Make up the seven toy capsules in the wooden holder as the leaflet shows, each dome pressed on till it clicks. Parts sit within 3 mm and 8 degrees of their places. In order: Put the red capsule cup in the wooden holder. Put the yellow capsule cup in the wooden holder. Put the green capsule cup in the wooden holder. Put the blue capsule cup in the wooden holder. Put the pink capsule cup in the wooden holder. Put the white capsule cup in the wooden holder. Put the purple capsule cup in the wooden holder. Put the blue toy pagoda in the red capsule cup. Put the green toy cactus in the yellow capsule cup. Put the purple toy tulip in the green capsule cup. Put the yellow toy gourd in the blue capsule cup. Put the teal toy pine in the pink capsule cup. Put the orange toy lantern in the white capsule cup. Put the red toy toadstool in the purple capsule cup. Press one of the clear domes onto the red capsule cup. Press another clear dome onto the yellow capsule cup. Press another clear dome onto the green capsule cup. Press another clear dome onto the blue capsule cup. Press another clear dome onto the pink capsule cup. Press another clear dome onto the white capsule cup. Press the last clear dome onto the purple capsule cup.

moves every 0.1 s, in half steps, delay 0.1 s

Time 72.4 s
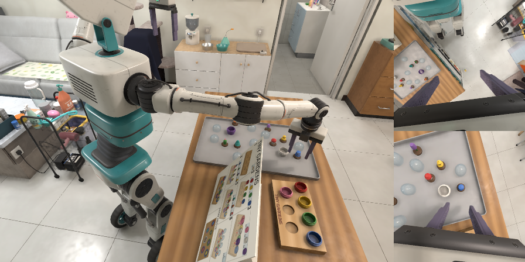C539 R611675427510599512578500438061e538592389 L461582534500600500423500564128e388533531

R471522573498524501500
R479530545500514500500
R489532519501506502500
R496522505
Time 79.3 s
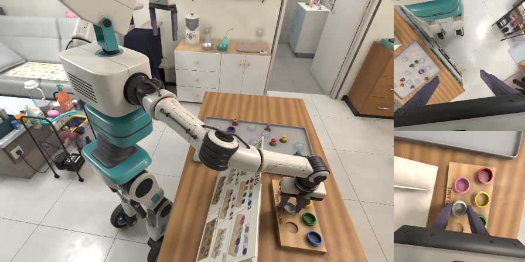C539 R586688362503599514598500482048e513598348 L461582533500600500423500564128e388532531

hold
hold
hold
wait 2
R500482500
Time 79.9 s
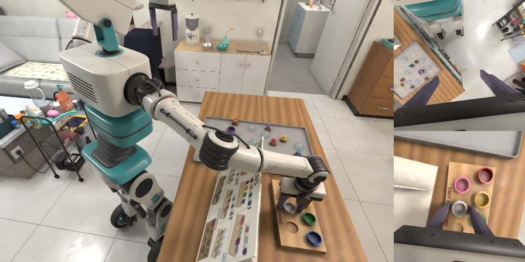C539 R586689362503599514598500482061e513598348 L461582533500600500423500564128e388532531

R502464503
R510448520498504501500
R521442544498508501500
R534458571498512501500
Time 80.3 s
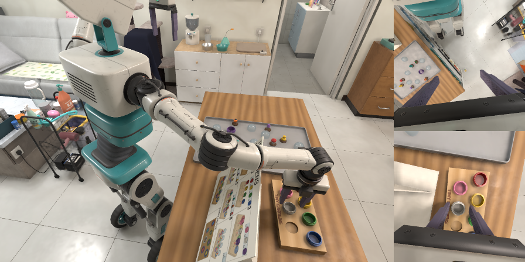C539 R588678367503599513598500479061e513596348 L461582533500600500423500564128e388532531

R540480588498516501500
R540494598498518501500
R535498601498520501500
R530500605496520500500
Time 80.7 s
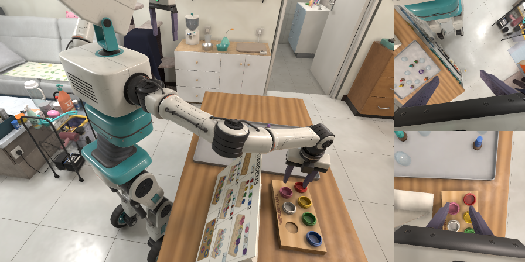C539 R596675388503599511594501466061e523594359 L461582533500600500423500564128e388532531

R525500605497520499500
R518500605498520501500
R511500605498522501500e535488561 Le502500499
R502500606498524501500e531486559
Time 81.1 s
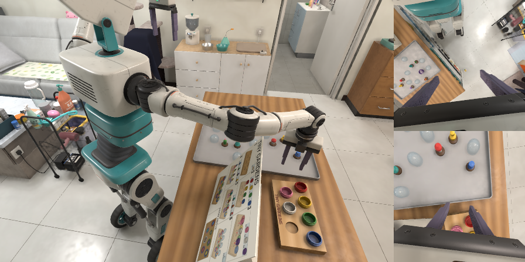C539 R600676411504600508587501451061e532592372 L461582533500600500423500564128e388532531

R495498606497524499500e525488557
R481502603497524502500
R474500603498524501500
R464500599498524501500
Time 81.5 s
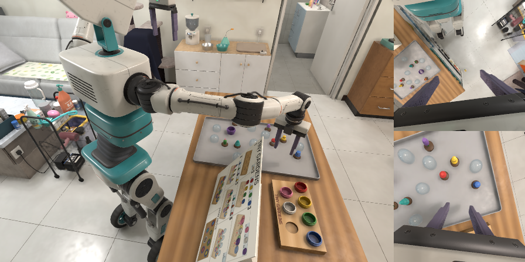C539 R597676434504600505577500436061e537590385 L461582534500600500423500564128e388532531

R455498596498524501500
R445500592498522504500
R438500588498522504500
R432500582499524503500e506488539
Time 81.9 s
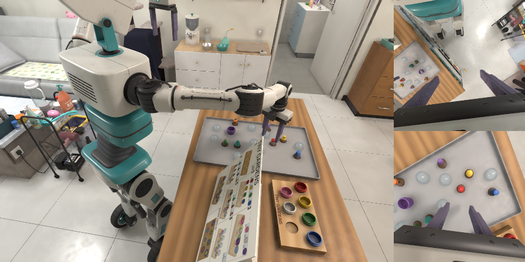C539 R585676454503600502564500424061e539589394 L461582533500600500423500564128e388532531

R427498578499522503500e504484540
R421500573499520503500
R416500569499520503500
R413500564499520503500
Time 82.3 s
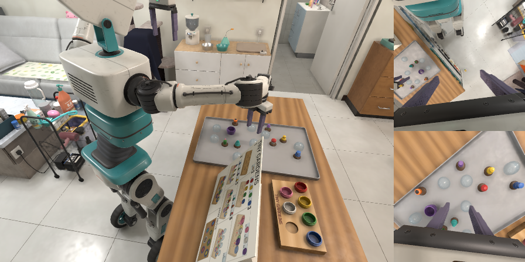C539 R568676471502600501551500414061e540586403 L461582533500600500423500564128e388533531

R411502558499520503500
R416510550499518503500
R426520543499514503500
R451530527499508503500
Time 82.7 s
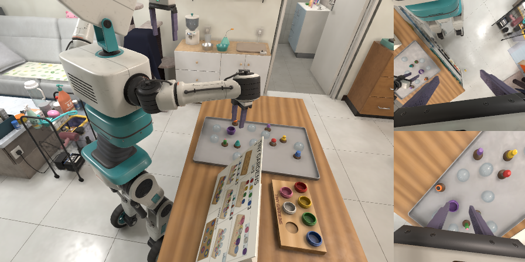C539 R549678482501600500540500408061e540586411 L461582533500600500423500564128e388533531

R477534512
R494522502501502502500
R500506500
R500500500500500500500
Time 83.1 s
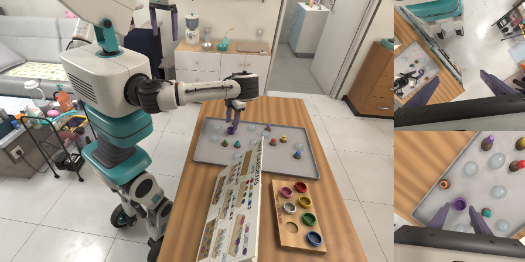C539 R546682483500600500538500407061e540588413 L461582533500600500423500564128e388533531

hold
hold
hold
R502512499
R503524498e500504507
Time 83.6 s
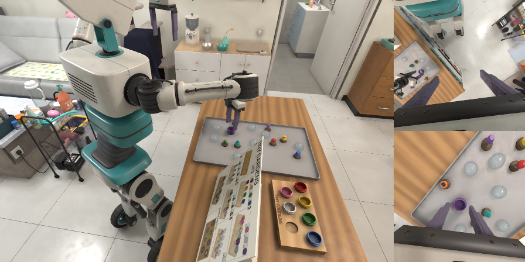C539 R546683483500600500538500407061e540588414 L461582533500600500423500564128e388533531

R501534497
R500536500
R500530500
R500518500
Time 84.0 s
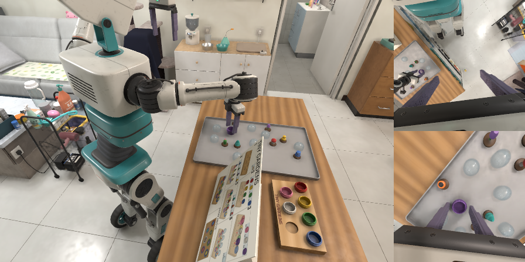C539 R546690483500600500538500407061e540591416 L461582533500600500423500564128e388533531

R502508499
hold
hold
R500500500500500500475
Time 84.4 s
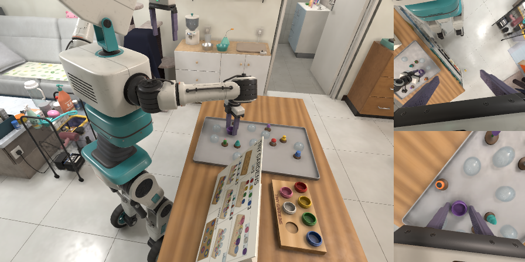C539 R547692483500600500538500407061e540591416 L461582533500600500423500564128e388533531

hold
hold
hold
hold
hold
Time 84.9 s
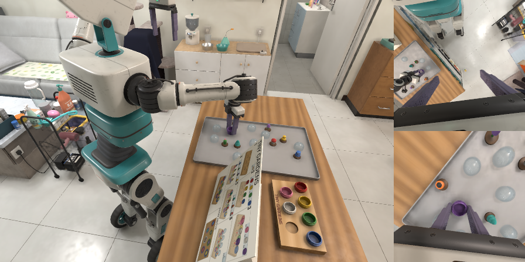C539 R547692483500600500538500407047e540591416 L461582533500600500423500564128e388533531

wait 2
R500482500
R500460500
R507432496
R517418489
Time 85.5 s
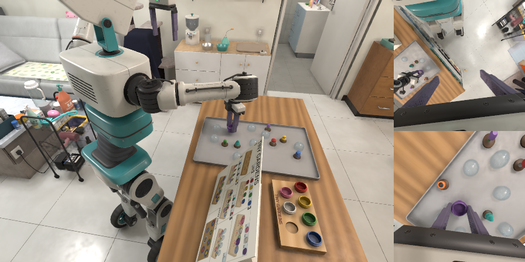C539 R547683482500600500538500407047e540588413 L461582534500600500423500564128e388533531

R544432469
R571458447
R584482434e498494453
R586496430
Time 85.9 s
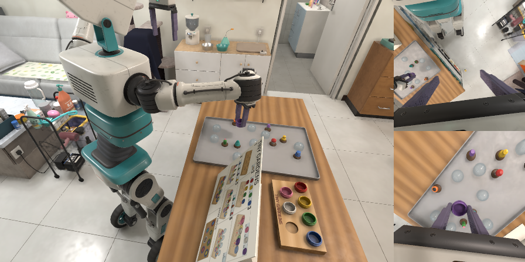C539 R561673473499600500538500407047e540585403 L461582533500600500423500564128e388532531

R583500425
R579500420
R577500417
R571500414
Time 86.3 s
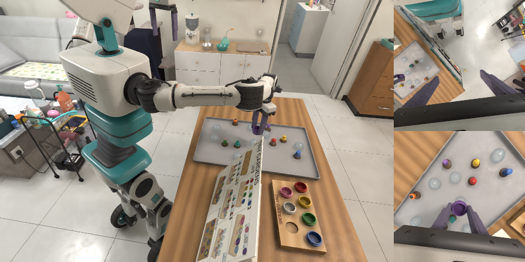C539 R578673455499600500538500408047e539587394 L461582533500600500423500564128e388532531

R565500408
R560500404
R553500401
R544500398
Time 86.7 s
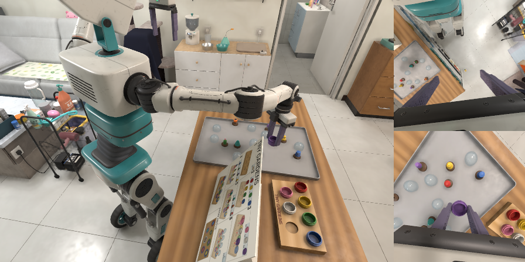C539 R592673435500600500538500408047e537589385 L461582533500600500423500564128e388532531

R536500393
R530500392
R520500392500500500500
R512500390
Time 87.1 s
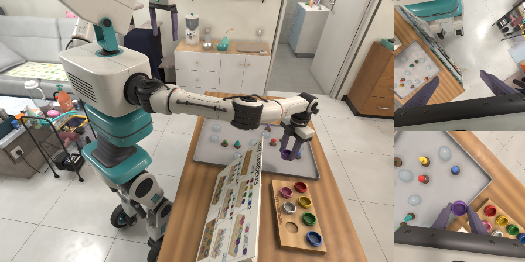C539 R598673411500600500538500408047e533591375 L461582533500600500423500564128e388532531

R502500389
R495500389
R488500389
R482500390
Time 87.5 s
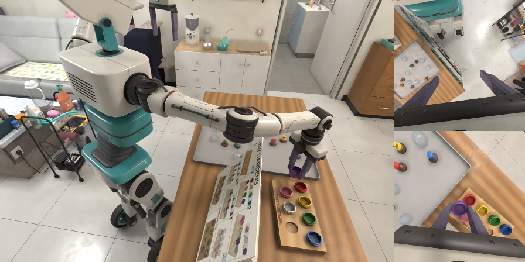C539 R598673386500600500538500408047e527593364 L461582533500600500423500564128e388532531

R475500392
R469500394e456520450
R465500394e452526452
R460502397e452526455
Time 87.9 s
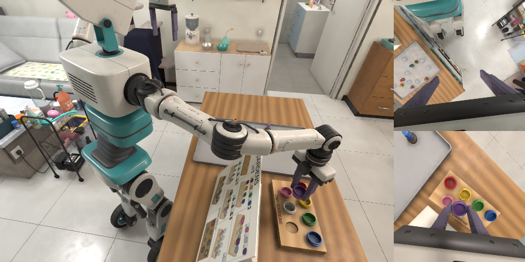C539 R591672363500600500538500408047e517597352 L461582533500600500423500564128e388533531

R460510405
R460520416
R475528447
R489532476
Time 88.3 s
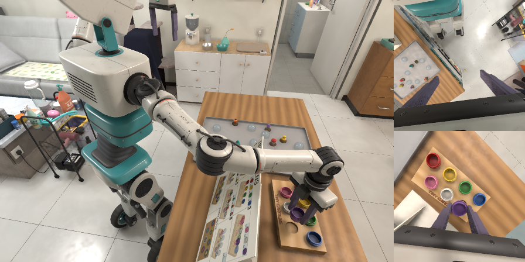C539 R583676345500600500538500408047e509600345 L461582533500600500423500564128e388532531

R497522492
hold
hold
hold
hold
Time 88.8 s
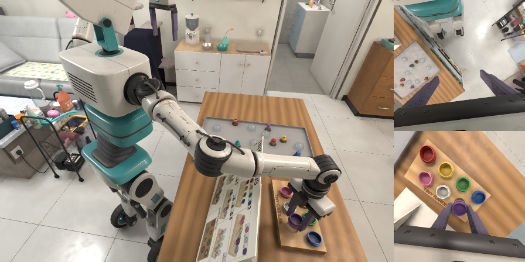C539 R583679344500600500538500408047e509600345 L461582533500600500423500564128e388532531

R498514501
R498528501
R501530502
R500526500
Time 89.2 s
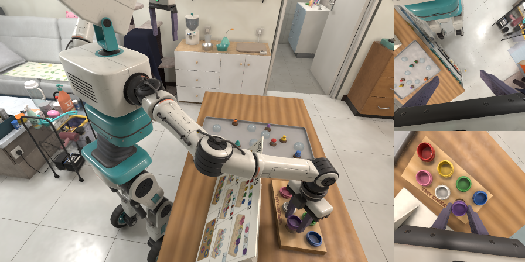C539 R583684345500600500538500408047e510600346 L461582533500600500423500564128e388532531

R500522500e501510502
R500516500
R500514500
R500512500
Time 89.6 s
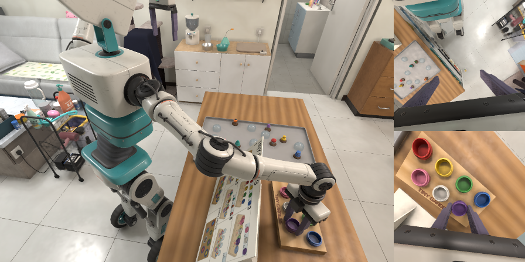C539 R583688345500600500538500408047e510601347 L461582533500600500423500564128e388533531

R500508500
hold
hold
hold
R500502500
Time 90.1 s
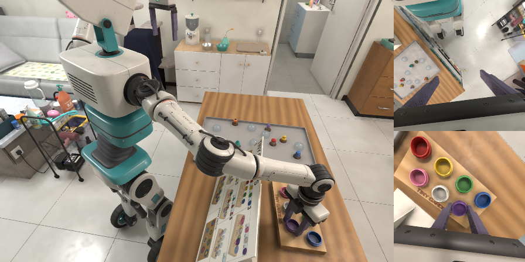C539 R583689345500600500538500408047e510601347 L461582533500600500423500564128e388533531

hold
hold
hold
R500500500
hold
hold
hold
R500500500500500500514
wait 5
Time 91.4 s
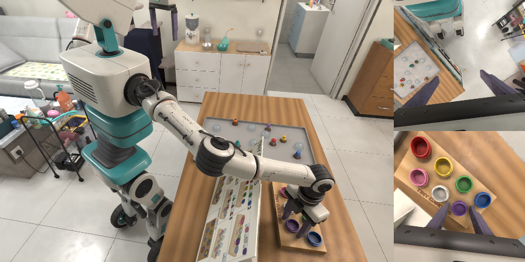C539 R583689344500600500538500408061e510601347 L461582533500600500423500564128e388533531

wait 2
R500484500
R502466503500500500477
R508448519502500499500
R516440540502500496500
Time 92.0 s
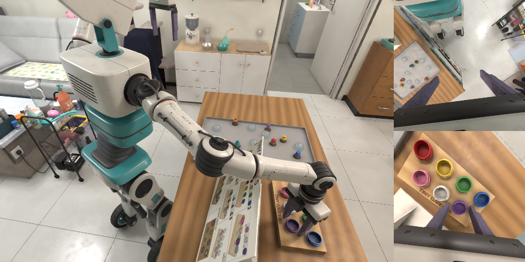C539 R583684345500600500538500408061e509600346 L461582533500600500423500564128e388533531

R528456565503502493500
R539480589503502491500e525498517
R544494600503500491500e530498524
R545498602503500491500
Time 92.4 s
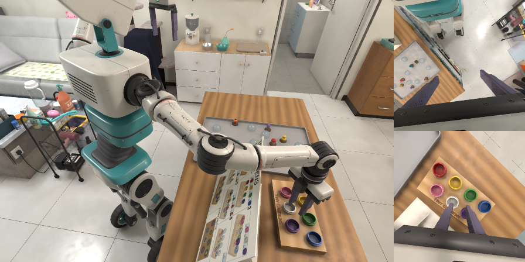C539 R590676361506600502537500407038e513599349 L461582533500600500423500564128e388533531

R544500600505502490500
R544500600505502490500
R544498600505500490500
R544498600505500490500
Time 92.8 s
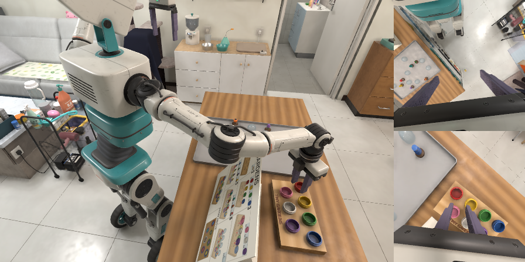C539 R600675383513599505536500407038e522595357 L461582533500600500423500564128e388533531

R545498599504502488500
R544498598504502488500
R544498600505500490500
R544498600505500490500e538484566 Le500500500
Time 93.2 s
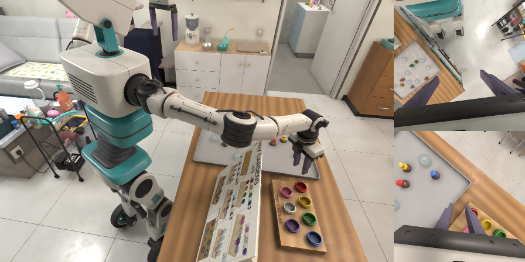C539 R609675405521597508536500407038e530593369 L461582533500600500423500564128e388533531

R544498600504502488500e536486570
R544498598504502488500e532490575
R539510589503500491500
R534518578503500491500
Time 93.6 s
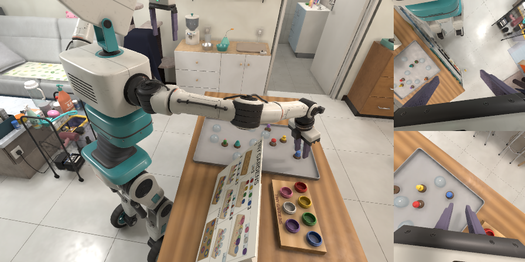C539 R618675427528595511535500406038e537591386 L461582533500600500423500564128e388533531

R523528550
R510532520502500496500
R502520503
R500506500
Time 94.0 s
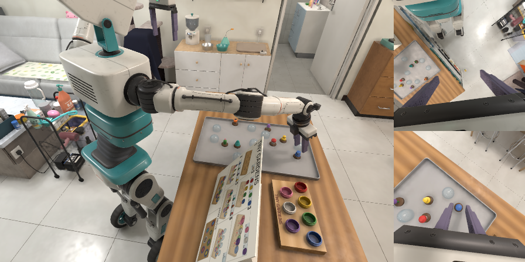C539 R622681436532594512535500406038e539593393 L461582534500600500423500564128e388533531

hold
hold
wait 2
R500508500
R502516499
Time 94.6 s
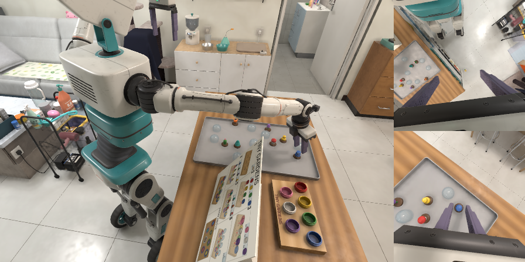C539 R622682436532594512535501406038e539594393 L461582533500600500423500564128e388533531

R502522499
R500524500
R501518502
R500512500
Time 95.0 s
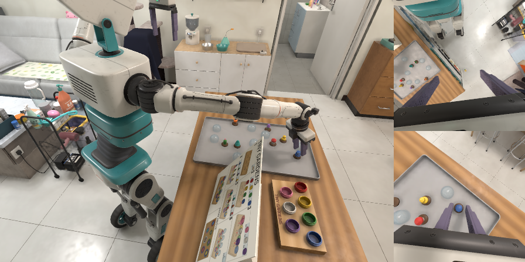C539 R622686436532594512535501406038e539596395 L461582533500600500423500564128e388533531

R498506501
hold
hold
R500500500500500500470
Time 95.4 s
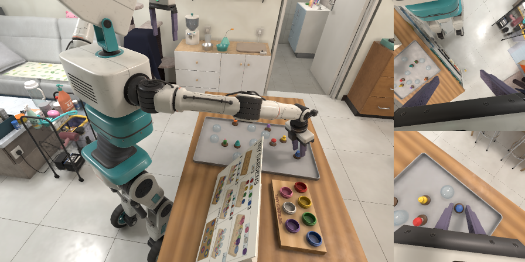C539 R622687436532594512535501406038e539596395 L461582533500600500423500564128e388533531

hold
hold
hold
hold
hold
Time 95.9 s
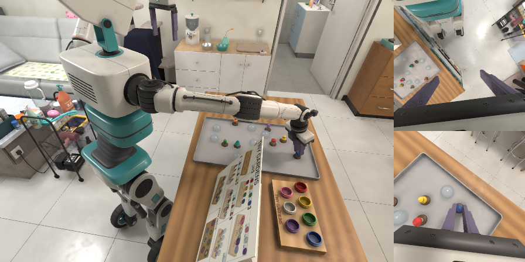C539 R622687436532594512535501406019e539596395 L461582533500600500423500564128e388533531

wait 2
R500482500
R502460499
R500434496
R494418487500496500500
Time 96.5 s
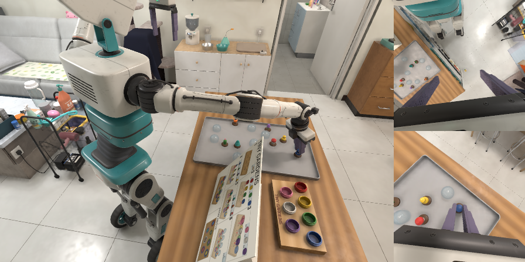C539 R622682436532594512535500406019e539593392 L461582533500600500423500564128e388533531

R486426459498484501500
R477446431498472501500
R471470414501464502500
R467486409501462502500
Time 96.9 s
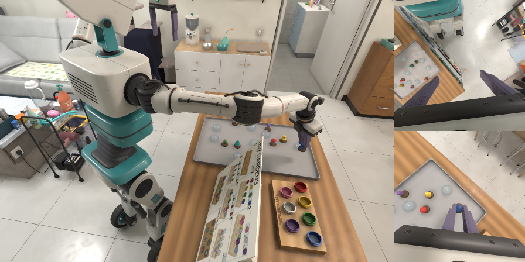C539 R619667426530594516548499412019e533590375 L461582533500600500423500564128e388533531

R466492407501462502500
R467492409500462500500
R468494406500462500500
R469494408498462501500
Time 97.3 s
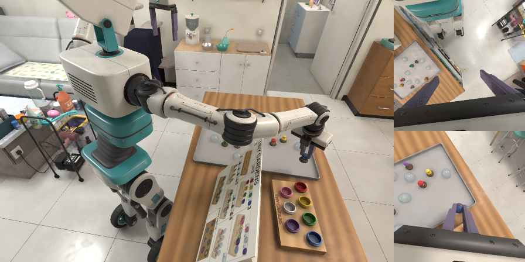C539 R612665405525594525571500430019e524594360 L461582533500600500423500564128e388533531

R471502414499464503500
R473512425501468502500
R482526450500480500500e486512490
R492532477497492499500
